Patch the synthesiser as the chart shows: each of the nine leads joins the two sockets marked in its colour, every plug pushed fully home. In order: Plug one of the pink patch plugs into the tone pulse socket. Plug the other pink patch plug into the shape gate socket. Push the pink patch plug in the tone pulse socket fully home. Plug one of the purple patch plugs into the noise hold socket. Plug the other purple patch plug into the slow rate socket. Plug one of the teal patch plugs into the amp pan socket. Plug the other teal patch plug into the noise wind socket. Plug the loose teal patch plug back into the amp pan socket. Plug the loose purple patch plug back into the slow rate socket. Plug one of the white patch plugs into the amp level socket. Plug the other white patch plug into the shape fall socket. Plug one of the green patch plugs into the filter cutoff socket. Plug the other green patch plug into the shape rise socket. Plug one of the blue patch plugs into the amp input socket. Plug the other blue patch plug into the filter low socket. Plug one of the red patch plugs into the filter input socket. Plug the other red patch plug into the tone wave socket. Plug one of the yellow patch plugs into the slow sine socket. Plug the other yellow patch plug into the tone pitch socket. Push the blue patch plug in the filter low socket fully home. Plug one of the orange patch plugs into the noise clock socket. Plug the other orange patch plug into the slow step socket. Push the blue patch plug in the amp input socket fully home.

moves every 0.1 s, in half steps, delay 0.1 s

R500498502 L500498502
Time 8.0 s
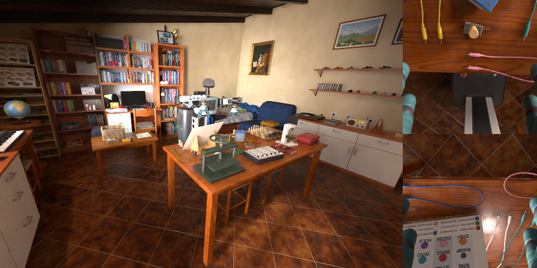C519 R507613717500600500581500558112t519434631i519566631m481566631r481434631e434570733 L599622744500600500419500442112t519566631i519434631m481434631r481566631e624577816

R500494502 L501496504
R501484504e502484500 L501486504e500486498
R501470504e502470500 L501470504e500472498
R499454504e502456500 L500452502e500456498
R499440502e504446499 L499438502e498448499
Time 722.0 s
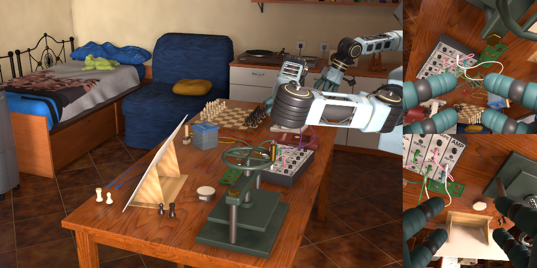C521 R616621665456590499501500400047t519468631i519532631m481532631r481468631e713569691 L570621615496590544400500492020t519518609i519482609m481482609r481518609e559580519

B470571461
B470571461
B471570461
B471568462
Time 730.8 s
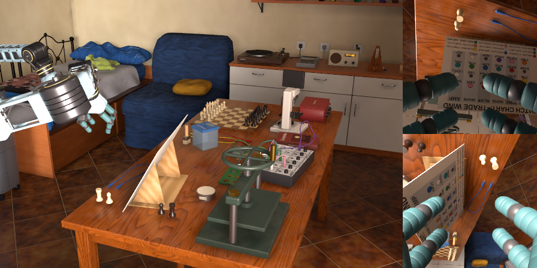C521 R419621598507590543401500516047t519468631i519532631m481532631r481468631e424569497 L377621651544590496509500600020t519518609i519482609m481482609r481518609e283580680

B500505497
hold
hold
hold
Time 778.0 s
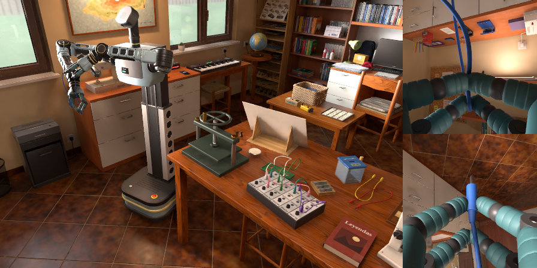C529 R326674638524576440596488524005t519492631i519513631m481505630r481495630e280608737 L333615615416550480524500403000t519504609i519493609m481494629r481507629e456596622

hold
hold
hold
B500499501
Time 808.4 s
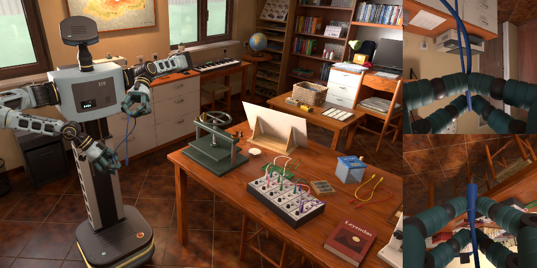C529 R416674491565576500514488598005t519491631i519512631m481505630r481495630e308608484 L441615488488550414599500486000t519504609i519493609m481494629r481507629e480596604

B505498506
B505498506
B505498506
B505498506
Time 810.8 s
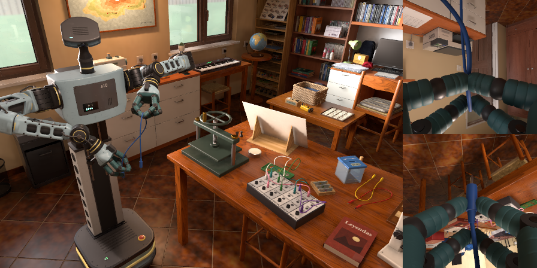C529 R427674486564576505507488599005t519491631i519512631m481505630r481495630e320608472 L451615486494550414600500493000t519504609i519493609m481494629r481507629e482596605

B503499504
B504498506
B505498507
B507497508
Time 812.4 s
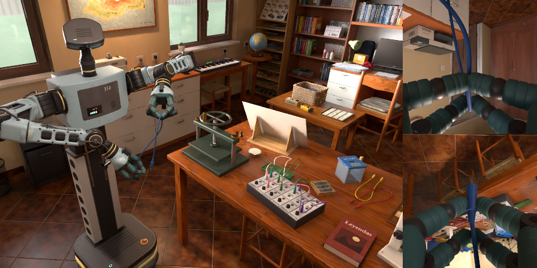C529 R443674481563576512496488599005t519491631i519512631m481505630r481495630e338608456 L468615483504550413600500504000t519504609i519493609m481494629r481507629e485596605

B507497508
B506498506
B504499505
B502499504
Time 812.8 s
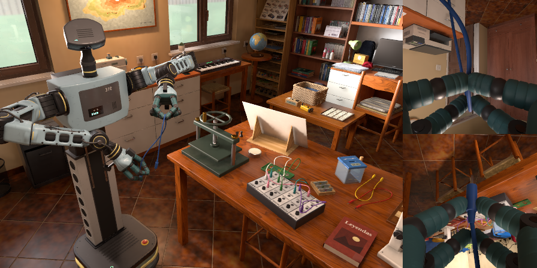C529 R447674480563576513493488599005t519491631i519512631m481505630r481495630e342608452 L471616483505550414600500506000t519504609i519493609m481494629r481507629e486596605

hold
hold
B501500500
hold
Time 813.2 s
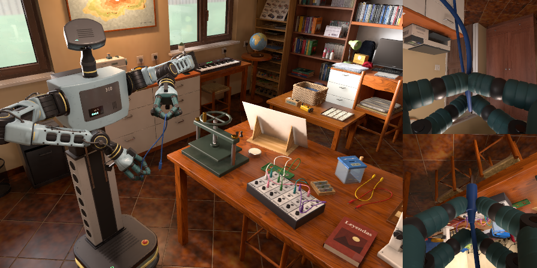C529 R447674481563576513493488599005t519491631i519512631m481505630r481495630e343608452 L472615483506550414600500507000t519504609i519493609m481494629r481507629e486596605

B501500501
B501499502
B502499503
B502499503
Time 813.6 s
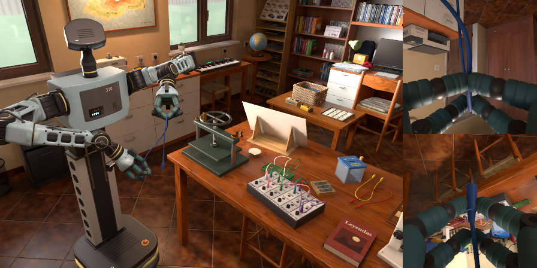C529 R448674480563576514493488599005t519491631i519512631m481505630r481495630e344608451 L472616483506550414600500507000t519504609i519493609m481494629r481507629e486596605

B502499503
B503499503
B503499503
B503499504
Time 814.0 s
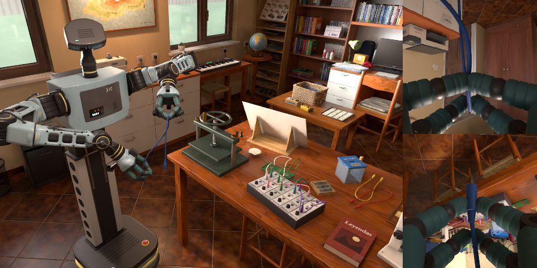C529 R449674480563576514492488599005t519491631i519512631m481505630r481495630e345608450 L474615483507550414600500508000t519504609i519493609m481494629r481507629e486596605

B504499505
B504498505
B504498505
B504498505
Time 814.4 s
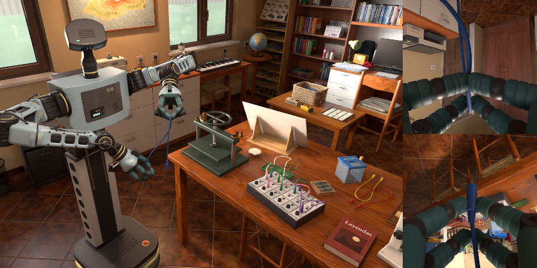C529 R451674480563576515490488599005t519491631i519512631m481505630r481495630e348608448 L476615483508550414600500510000t519504609i519493609m481494629r481507629e486596605

B505499505
B505498506
B505498506
B504498506
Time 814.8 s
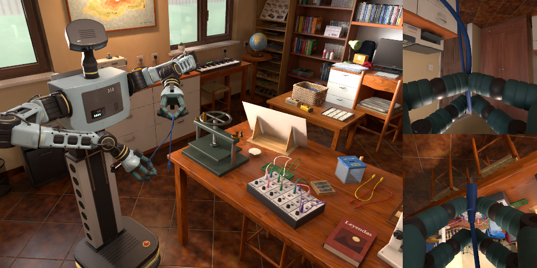C529 R454674479562576516489488599005t519491631i519512631m481505630r481495630e351608446 L478615483510550414599500511000t519504609i519493609m481494629r481507629e487596605

B505498506
B505498506
B505498506
B505498507
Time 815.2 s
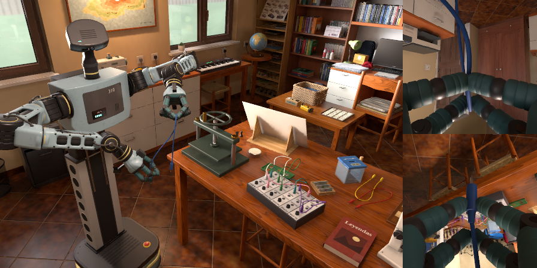C529 R456674479562576517487488598005t519491631i519512631m481505630r481495630e354608444 L481615483511550414599500513000t519504609i519493609m481494629r481507629e487596605

B505498507
B505498506
B505498506
B505498506
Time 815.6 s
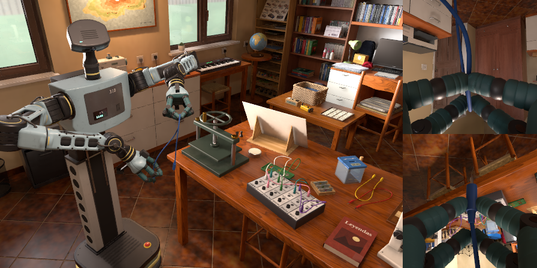C529 R459674478562576518485488598005t519491631i519512631m481505630r481495630e357608441 L484615483513550414599500515000t519504609i519493609m481494629r481507629e488596606

B505498506
B505498506
B505498506
B505498506
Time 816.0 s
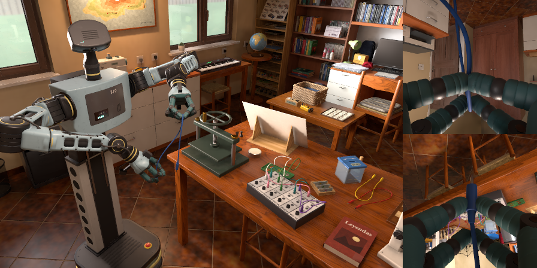C529 R462674478561576520483488598005t519491631i519512631m481505630r481495630e361608439 L486615483514550415599500517000t519504609i519493609m481494629r481507629e488596606

B505498506
B504498506
B504498505
B504499504
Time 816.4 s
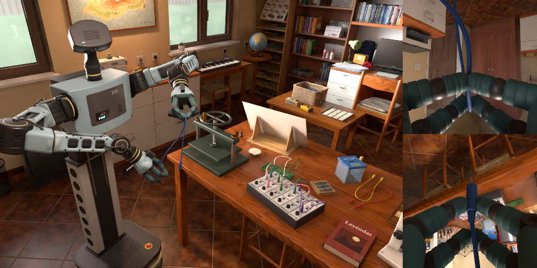C529 R465674478561576521482488598005t519491631i519512631m481505630r481495630e364608437 L489616483516550415598500518000t519504609i519493609m481494629r481507629e488596606

B504499504
B503499504
B503499504
B503499504
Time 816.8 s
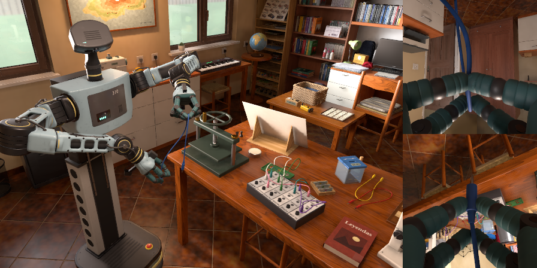C529 R467674477561576521480488597005t519491631i519512631m481505630r481495630e367608436 L491616483517550415598500520000t519504609i519493609m481494629r481507629e489596606

B502499503
B502499503
hold
B502499502
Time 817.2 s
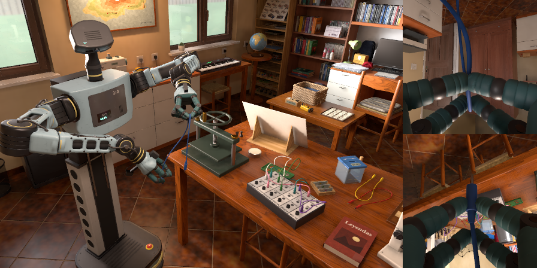C529 R468674477561576522479488597005t519491631i519512631m481505630r481495630e369608435 L492615483518550415598500521000t519504609i519493609m481494629r481507629e489596606

hold
hold
hold
B500500501
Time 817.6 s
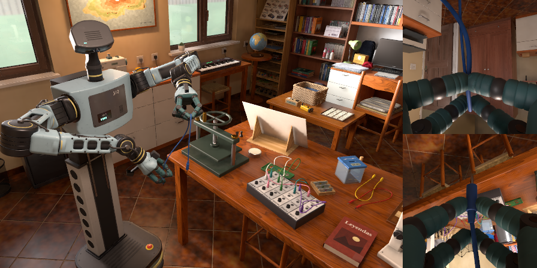C529 R469674477561576522479488597005t519491631i519512631m481505630r481495630e369608434 L493616483518550415598500521000t519504609i519493609m481494629r481507629e489596606

B501499502
B503499503
B504499504
B505498506
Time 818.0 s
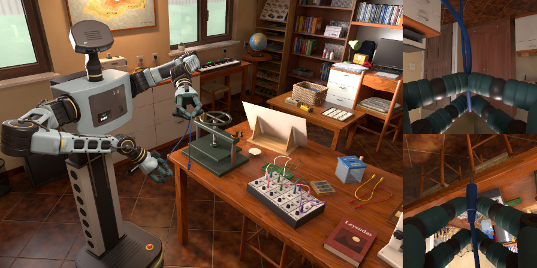C529 R469674477561576522479489597005t519491631i519512631m481505630r481495630e370608434 L493615484519550415598500521000t519504609i519493609m481494629r481507629e489596606

B506497508
B507497509
B508497510
B509497510
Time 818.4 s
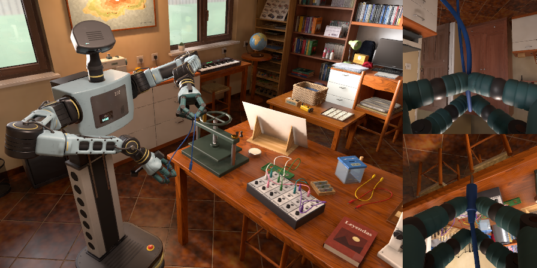C529 R473674477560576524476488596005t519491631i519512631m481505630r481495630e375608431 L497615484520550416597500524000t519504609i519493609m481494629r481507629e490596606

B509496511
B509496512
B510496513
B510496512
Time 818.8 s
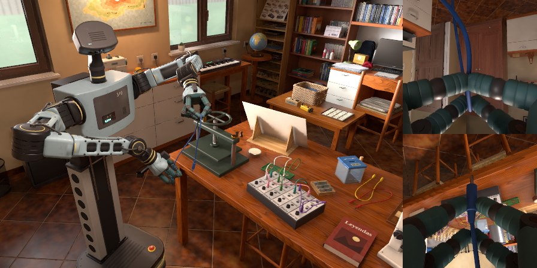C529 R478674477559576526473488596005t519491631i519512631m481505630r481495630e381608428 L502616484523550417596500527000t519504609i519493609m481494629r481507629e491596607

B510496512
B510497512
B509497511
B508497510
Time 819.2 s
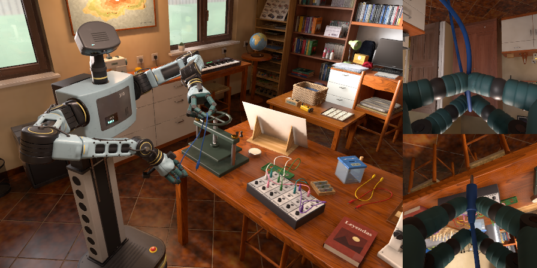C529 R484674477558576528470488595005t519491631i519512631m481505630r481495630e389608424 L507615485526550417595500530000t519504609i519493609m481494629r481507629e492596607

B508497510
B507497509
B506497507
B505498506
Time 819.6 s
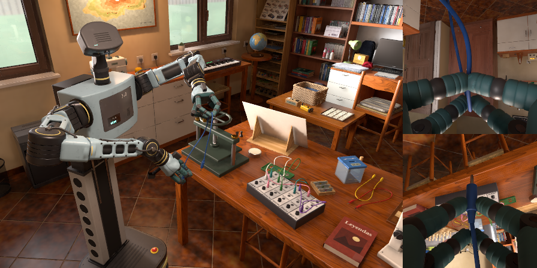C529 R488674477557576530467488594005t519491631i519512631m481505630r481495630e395608422 L511615486529550418594500533000t519504609i519493609m481494629r481507629e492596607

B504499505
hold
hold
hold
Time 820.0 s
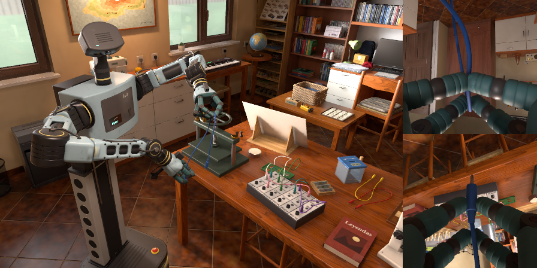C529 R490674477557576530466488593005t519491631i519512631m481505630r481495630e398608421 L513616486529550419594500534000t519504609i519493609m481494629r481507629e493596608

B501499501
hold
B501499502
B501500502
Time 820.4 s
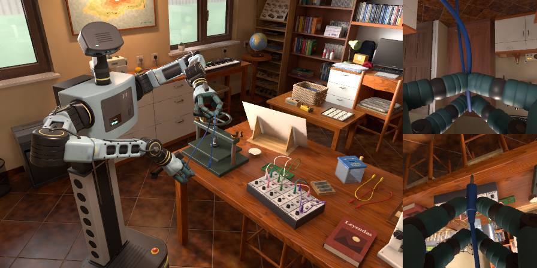C529 R490674477557576530466488593005t519491631i519512631m481505630r481495630e398608420 L513615486530550419594500534000t519504609i519493609m481494629r481507629e493596607

B502499502
B502499502
B503499503
B503499504
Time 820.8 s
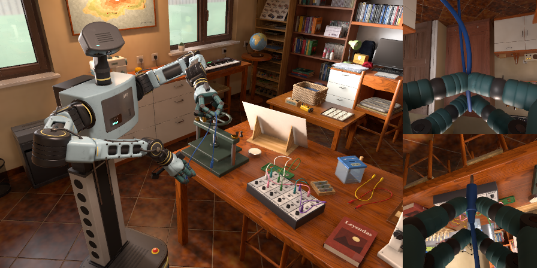C529 R491674477557576531465488593005t519491631i519512631m481505630r481495630e399608420 L514615487530550419594500535000t519504609i519493609m481494629r481507629e493596607

B503499504
B503499504
B504499504
B504498505
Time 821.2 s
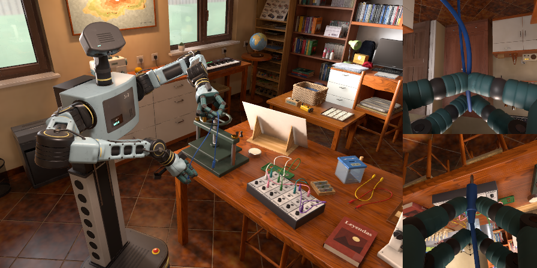C529 R493674477556576531464488593005t519491631i519512631m481505630r481495630e402608419 L516615487531550419593500536000t519504609i519493609m481494629r481507629e493596608

B504498505
B504498506
B505498506
B505498506
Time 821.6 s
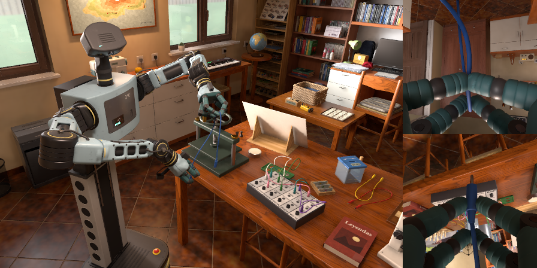C529 R495674478556576532463488592005t519491631i519512631m481505630r481495630e405608418 L518615488532550420593500538000t519504609i519493609m481494629r481507629e493596608

B505498506
B505498506
B505498506
B505498506
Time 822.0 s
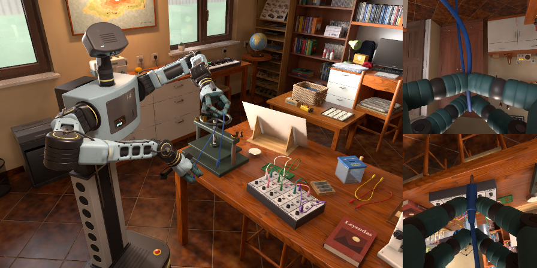C529 R498674478555576533461488591005t519491631i519512631m481505630r481495630e409608417 L521615488534550420592500539000t519504609i519493610m481494629r481507629e494596608

B505498506
B505498506
B505498507
B505498507
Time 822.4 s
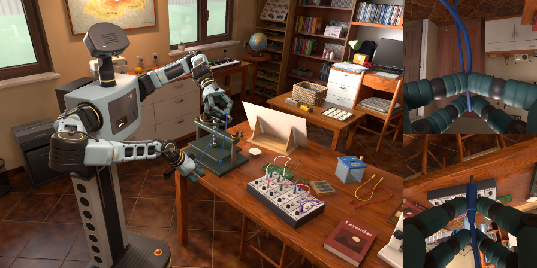C529 R501674478555576534459488591005t519491631i519512631m481505630r481495630e413608415 L523615489535550421591500541000t519504609i519493610m481494629r481507629e494596608

B505498506
B505498506
B505498506
B505498506
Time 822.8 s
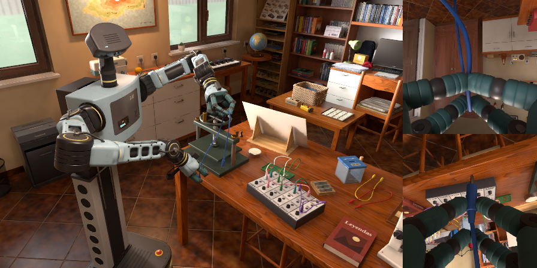C529 R504674479554576535458488590005t519491631i519512631m481505630r481495630e417608414 L526615490537550422590500543000t519504609i519493610m481494629r481507629e495596609

B505498506
B505498506
B504498506
B504499505
